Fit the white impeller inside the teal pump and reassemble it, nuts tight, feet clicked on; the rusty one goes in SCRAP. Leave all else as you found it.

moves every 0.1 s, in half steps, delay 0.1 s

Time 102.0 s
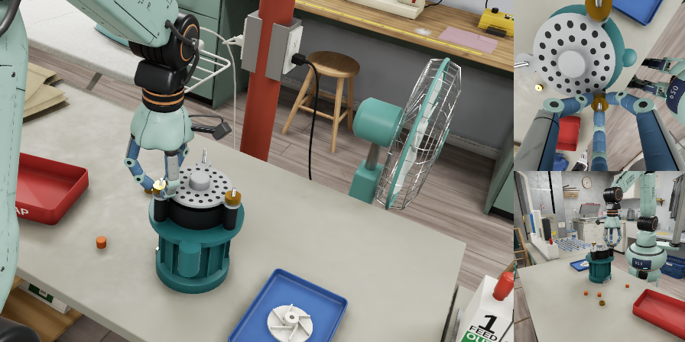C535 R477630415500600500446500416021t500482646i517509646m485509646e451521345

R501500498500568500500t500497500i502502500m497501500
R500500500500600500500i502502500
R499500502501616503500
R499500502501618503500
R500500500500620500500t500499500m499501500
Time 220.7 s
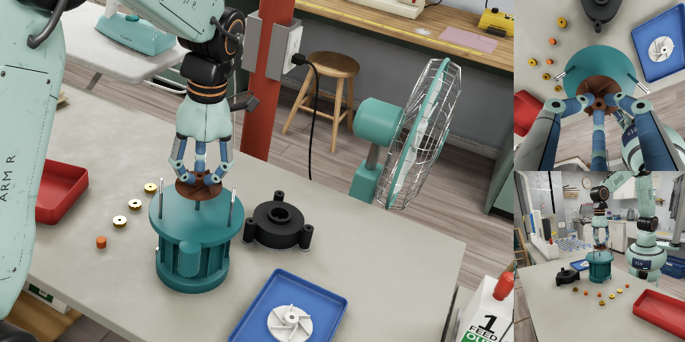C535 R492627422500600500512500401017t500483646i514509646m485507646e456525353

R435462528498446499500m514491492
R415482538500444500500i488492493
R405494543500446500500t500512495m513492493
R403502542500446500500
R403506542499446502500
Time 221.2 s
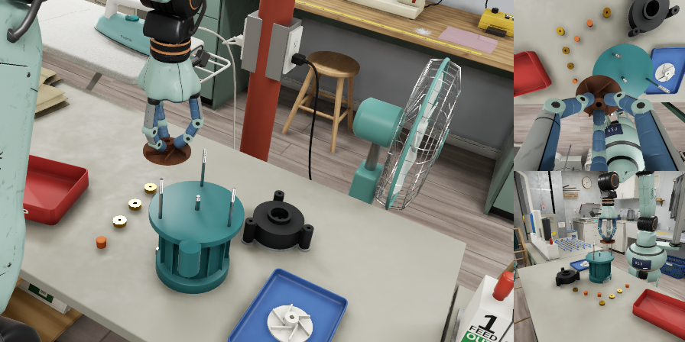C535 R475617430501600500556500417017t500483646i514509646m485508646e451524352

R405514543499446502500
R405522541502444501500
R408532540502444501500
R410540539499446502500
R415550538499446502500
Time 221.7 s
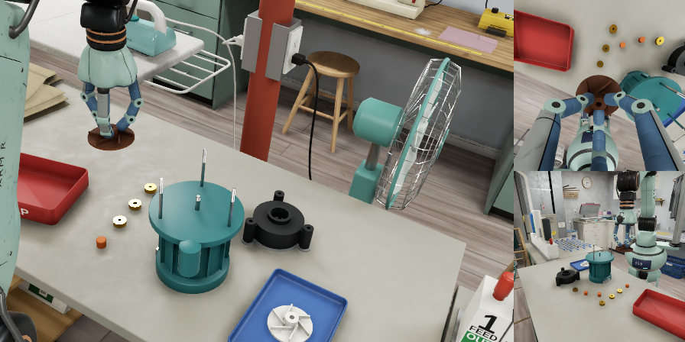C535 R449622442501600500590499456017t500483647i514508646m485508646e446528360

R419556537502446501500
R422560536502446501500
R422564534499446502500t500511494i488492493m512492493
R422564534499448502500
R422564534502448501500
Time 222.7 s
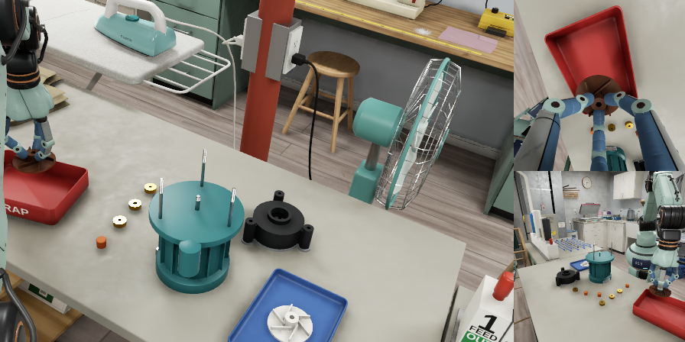C535 R409653460501600500588500548017t500483646i514508646m485507646e428551387

R485530507499480502500
R497514503502490501500
R500504500502498501500
hold
hold
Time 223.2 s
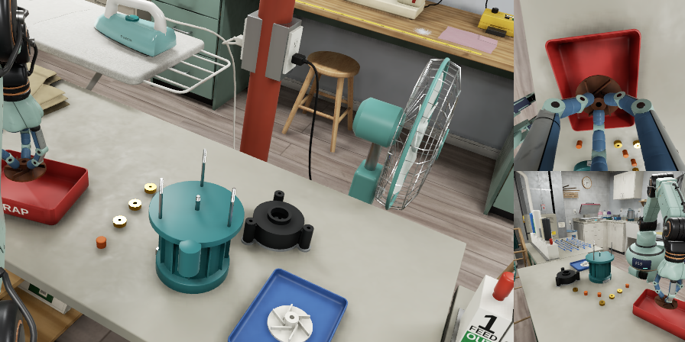C535 R402661463500600500576500565017t500483646i514508646m485507646e425557390

R500508500
R500518500
R500530500
R500538500
R500544500
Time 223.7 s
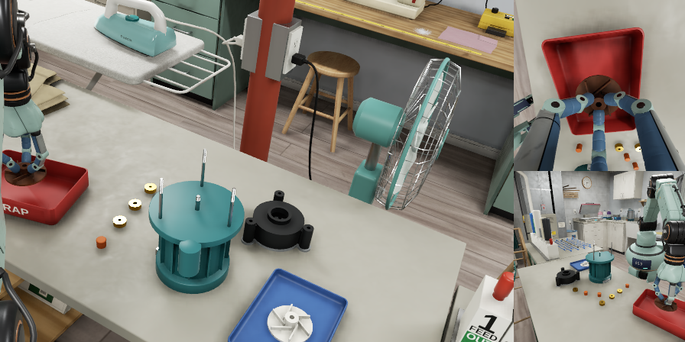C535 R402665463500600500576500565017t500483646i514508646m485507646e425559391

R500542500
R500534500
R500524500
hold
R500504500
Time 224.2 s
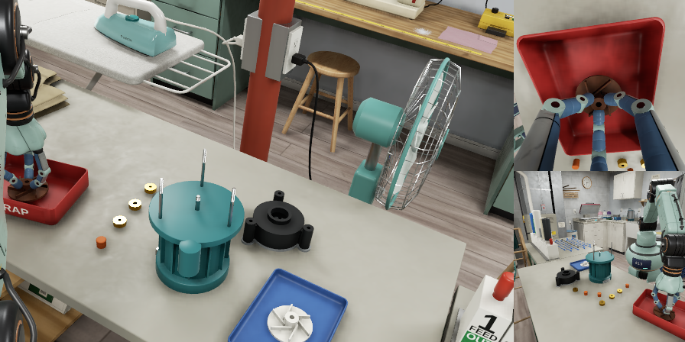C535 R402675463500600500576500565017t500483646i514508646m485507646e424563394

R500500500
hold
hold
R500504500
R500510500
R500512500
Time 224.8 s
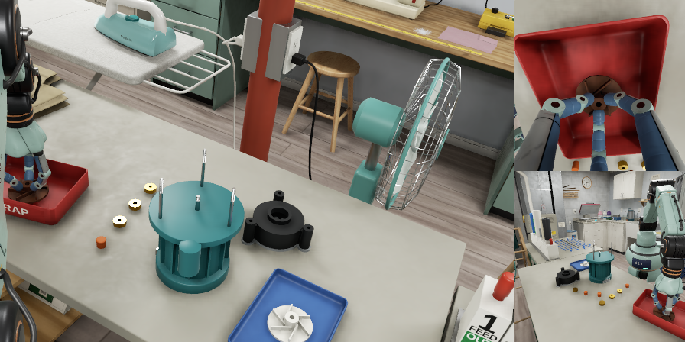C535 R402676463500600500576500565017t500483646i514508646m485507646e424564394

R500500500
hold
hold
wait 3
Ri489492494m512493494
Rt500505498i495496497m506497497
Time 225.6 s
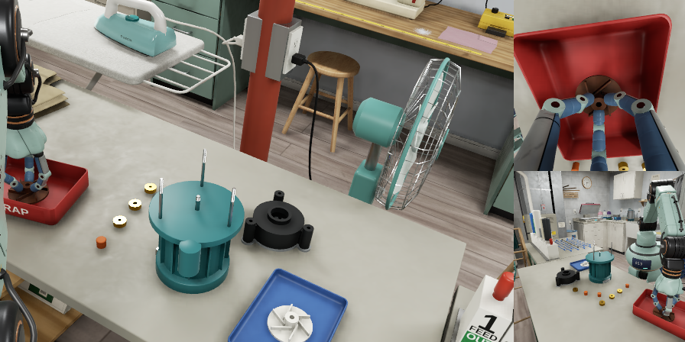C535 R402676463500600500576500565017t500483646i514508646m485508646e424564394

Rt500499500i500501500m499500500
Rt500497500i502501500m498501500
Rt500496500i503502500m496502500
Rt500494500i505503500m495503500
Rt500494500m495503500
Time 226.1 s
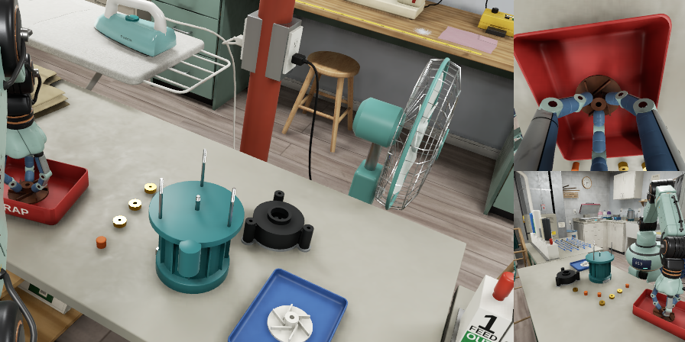C535 R402676463500600500576500565024t500479646i517510646m482509646e424564394

Rt500495500
Rt500499500
hold
Ri501500500
R500492500t500501500
R500480500
R505456498
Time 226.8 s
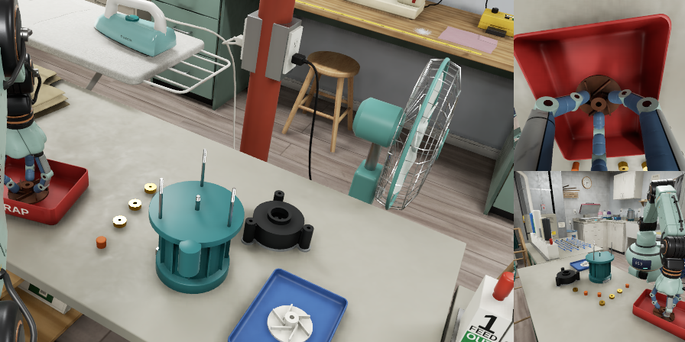C535 R402676463500600500576500565033t500475646i521512646m479512646e424564394

R513430494
R529416485
R547414474
R564418469
R573428462
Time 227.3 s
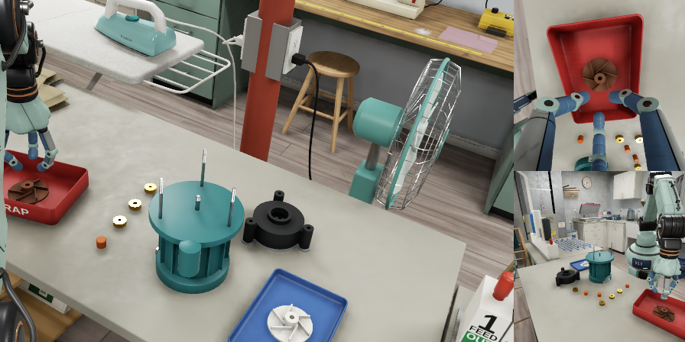C535 R408658460500600501576500565033t500475646i521512646m478512646e429551387

R578432459
R580434460
R580434460
R580434460
R580436460
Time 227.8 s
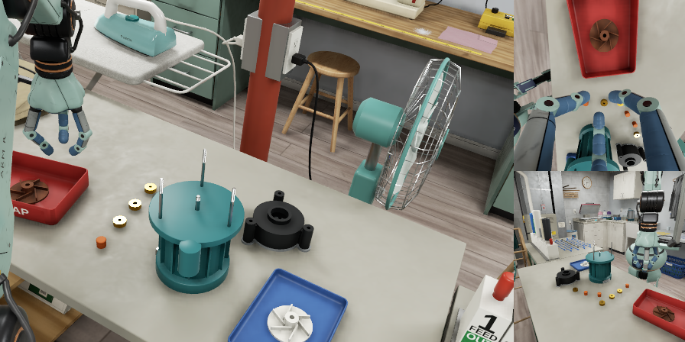C535 R428639449499600501576500565033t500475646i521512646m478512646e439535372

R582440459499500497500
R585448456
R590458455
R592468454
R597478451
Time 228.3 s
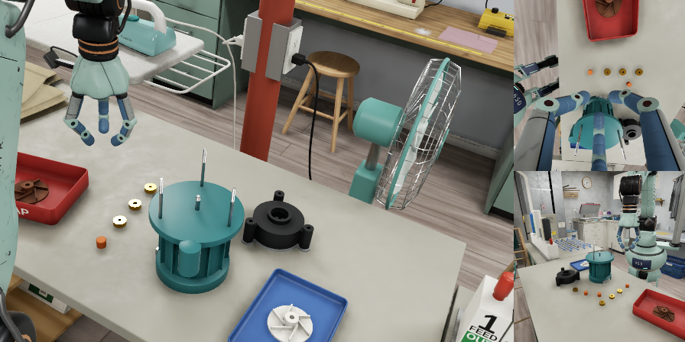C535 R451624437500600501576500565033t500475646i521512646m478512646e447526357

R598488450
R598494450
R597498451
R599500452
R599502452
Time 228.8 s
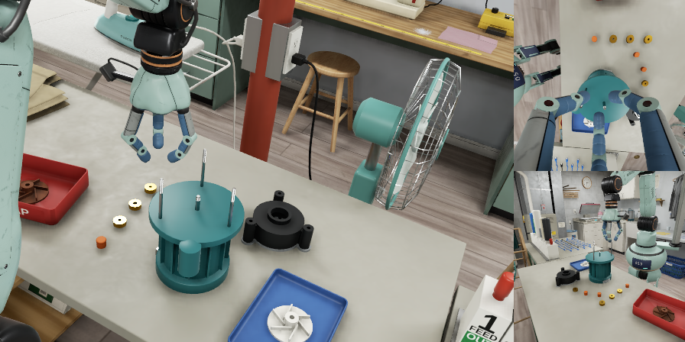C535 R477620424499600501576500565033t500475646i521512646m478512646e451522348

R597500451
R598500450499500497500
R598500450
R600504450
R600510450
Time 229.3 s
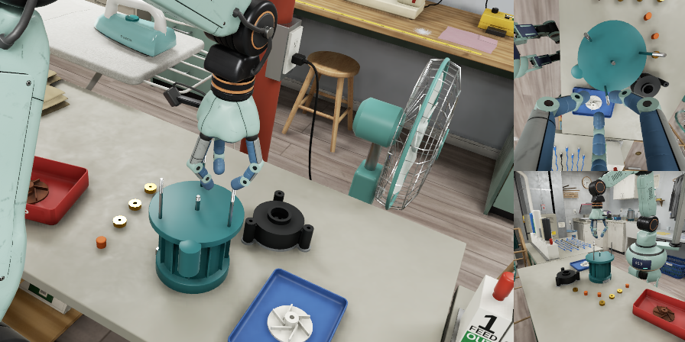C535 R501620411499600501576500565033t500475646i521512646m478512646e456522345

R594524455
R589542457
R577564461
R561582470
R546594478
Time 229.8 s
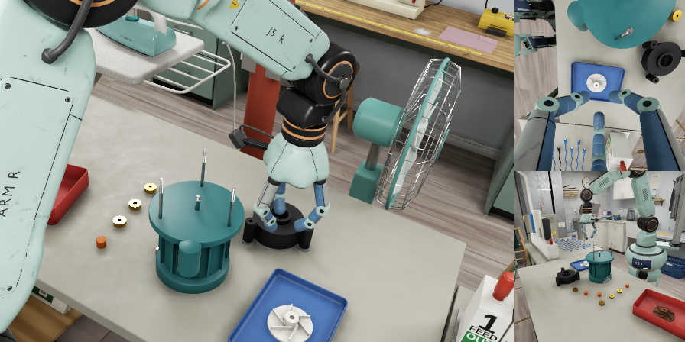C535 R526627398499600501576500565033t500475646i521512646m478512646e468525349

R533602484
R525600488
R521594488
R517574493
R510548495
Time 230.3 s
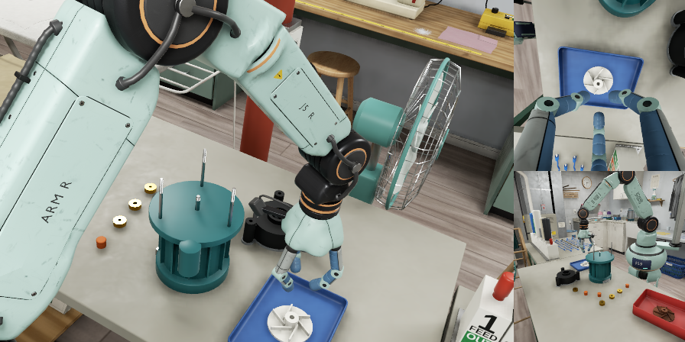C535 R537655392499600500576500565033t500475646i521512646m478512646e482535357

R505524498
R503508499
hold
hold
R496512501i499500500m501500500
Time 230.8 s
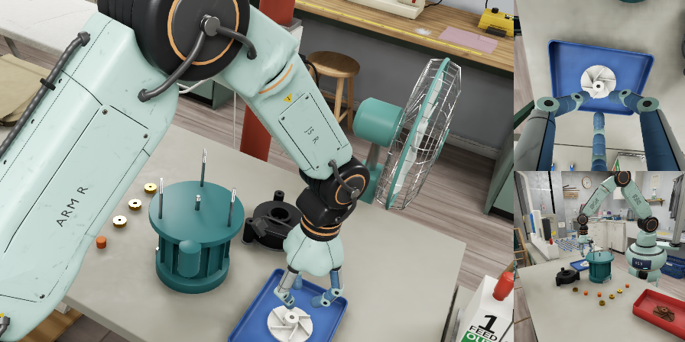C535 R539662391500600500576500565033t500475646i521512646m478512646e486538359

R494526500t500504499i495497498m505498499
R494542500t500499500i499500500m500501500
R494552500t500503499i495497498m504498498
R496548501t500499501i501501501m499500501
R499534502t500504499i496498499m505497499
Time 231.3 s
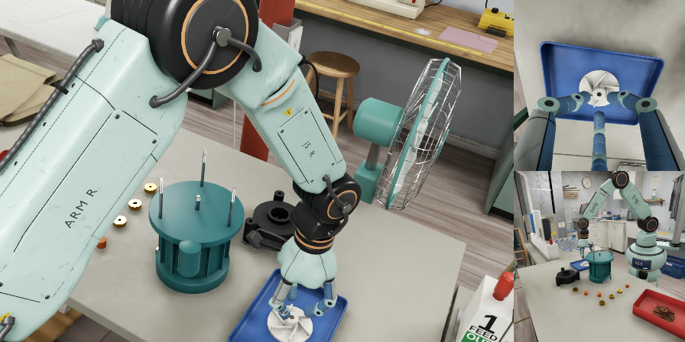C535 R537670391500600500576500565028t500477646i518511646m481511645e489541362

R500516500t500507498i492495497m509495497
R500504500t500499501i503501501m498501501
hold
Ri507504503m493504503
Ri503502501m497502501
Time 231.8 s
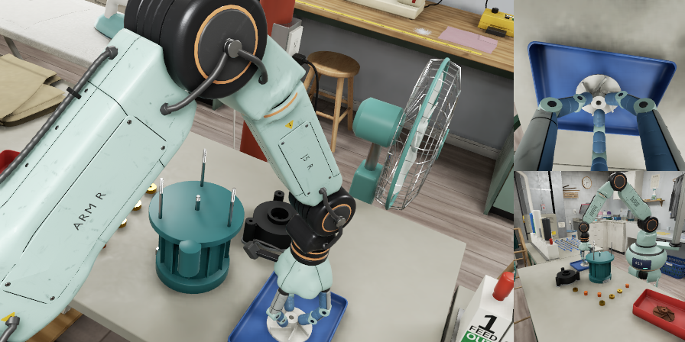C535 R537675391500600500576500565025t500478646i518510646m482510646e490544363

R500504500
R500508500
R500508500
R500500500
hold
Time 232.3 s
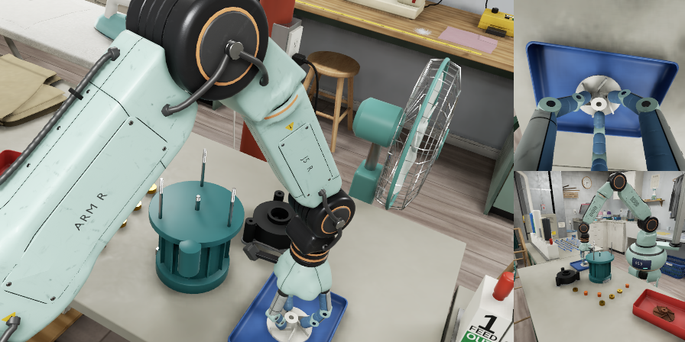C535 R537676391500600500576500565031t500477647i520512647m480512647e491544364

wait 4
Rt500502500i499499500m501499500
Rt500506500i495497500m505497500
hold
Rt500506500i495497500m505497500
Rt500506500i495497500m505497500
Rt500502499i497498499m503498499
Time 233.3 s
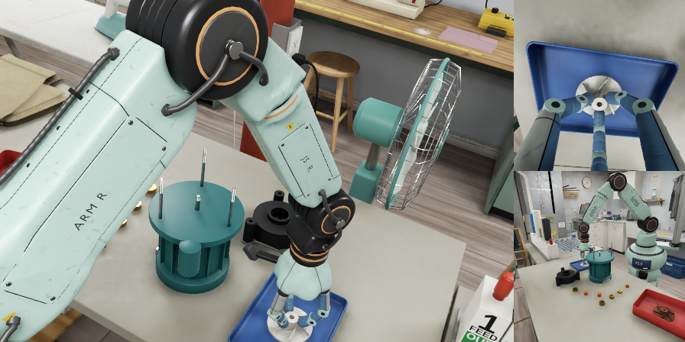C535 R537676391500600500576500565021t500482647i516509647m483510647e491544364

Rt500505497i492496496m508495496
Rt500509495i488493493m512493493
Rt500510495i487493493m513493493
R500492500500498500500i488493493m512493493
R500478500500496500500
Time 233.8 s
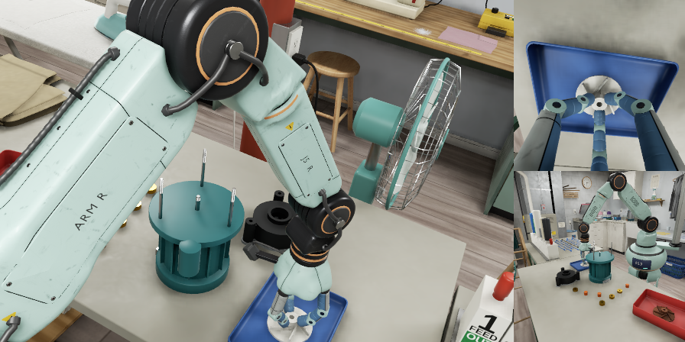C535 R537676391500600500576500565018t500484647i515509647m485509647e491544364

R500454500500492500500
R499426502500486500500
R495406502500480500500
R490396505498478499500
R484390509498478499500
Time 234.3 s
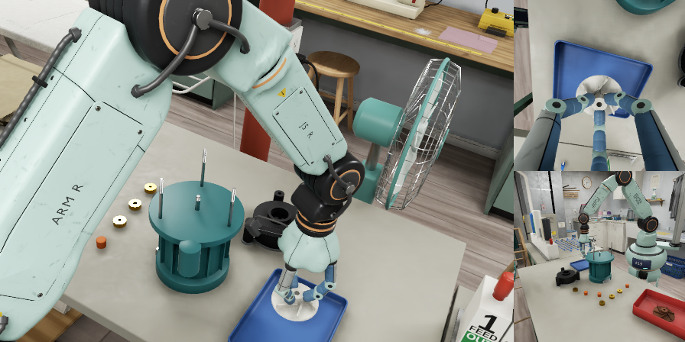C535 R537658392500600500567500574018t500484647i515509646m485509646e484537358

R481390512500478500500
R475392517500478500500
R469396521499476502500
R456406529499474502500
R442420539499474502500
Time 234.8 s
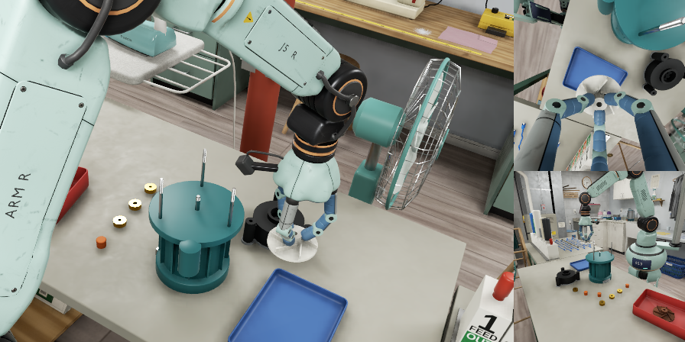C535 R530629396500600500549500587018t500484647i515509646m485509646e470526350

R428440547500474500500i489493494m511492494
R417462556500474500500
R411482560499476502500
R408494563499476502500
R409504561500476500500
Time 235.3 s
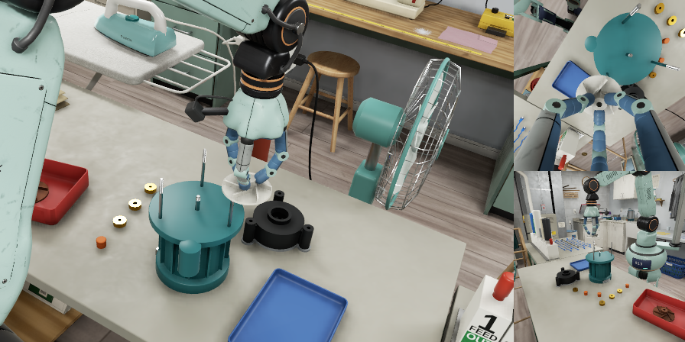C535 R509617411500600500527500596018t500483647i515508646m485509646e459523347

R409512559502478501500
R431534546501478503500
R467566522501478503500
R491572507499484502500
R499552502500490500500
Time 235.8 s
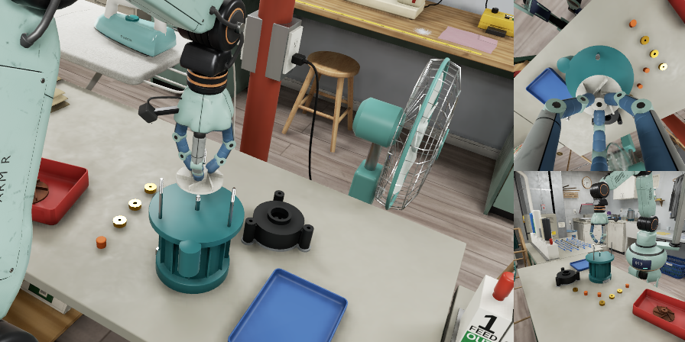C535 R492625422500600500508500600018t500483647i515508646m485509646e456524352

R502526501
R501510498502498501500
hold
Ri490492494m511492494
hold
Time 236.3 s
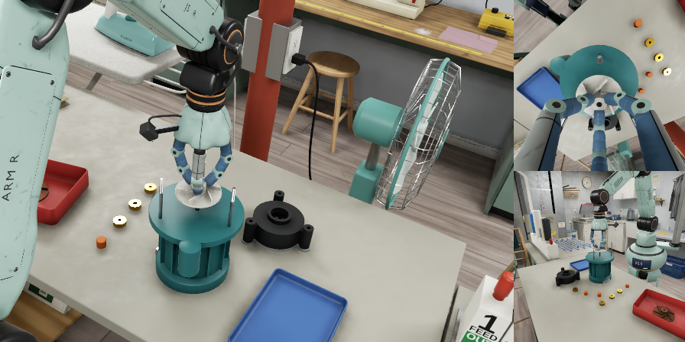C535 R492632422500600500503500600018t500483647i515508646m485508646e457526355

R500500500
R502502501
R502504501
R500506500
R500508500
R500508500
